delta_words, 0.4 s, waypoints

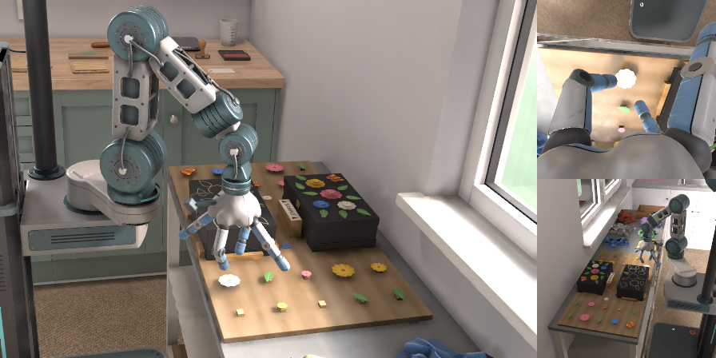R -25 748 1227, 0 100 0, 43 0 90, 49, tips 0 -34 158, 124 0 139, 0 34 157, -124 0 138. Base. Camera 837, 3 42 91, 100 -7 0

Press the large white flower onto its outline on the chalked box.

R down 14 near 4 tipaway 0 close 1i500500499m500500501r500500500 B500500500
